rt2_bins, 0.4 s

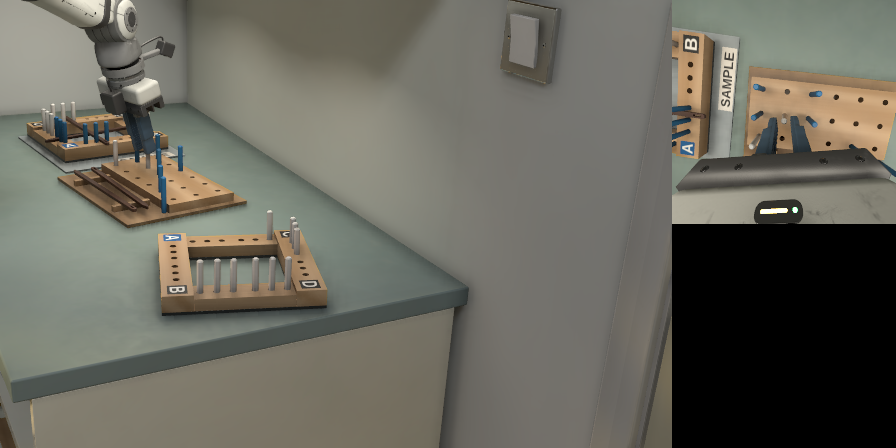R 656 435 867, 25 7 -96, 28 -96 0, 18. Base. Camera 107 -962 1303, 53 77 -36, 83 -55 5

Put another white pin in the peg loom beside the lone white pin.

0 128 128 126 128 128 129 214 128 128 128
